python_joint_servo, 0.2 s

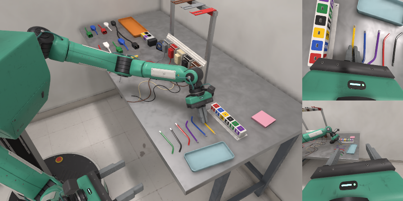R joints 26 -6 29 123 61 -94 133, 593 -246 232, 70 71 -7, 71 -69 13, 84. L joints 57 25 -42 62 -112 72 -37, 809 198 18, 32 -47 -82, -82 -57 0, 5. Torso joints 566. Camera 724 -546 783, -15 73 -67, 98 18 -3
right.servo_j([0.458, -0.097, 0.502, 2.139, 1.067, -1.635, 2.318])
right.gripper.move(0.084)
left.servo_j([0.995, 0.430, -0.725, 1.076, -1.957, 1.260, -0.642])
left.gripper.move(0.005)
torso.move(0.566)

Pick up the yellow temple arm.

right.servo_j([0.457, -0.095, 0.503, 2.140, 1.068, -1.637, 2.320])
right.gripper.move(0.044)
left.servo_j([1.024, 0.436, -0.724, 1.094, -1.951, 1.309, -0.570])
left.gripper.move(0.000)
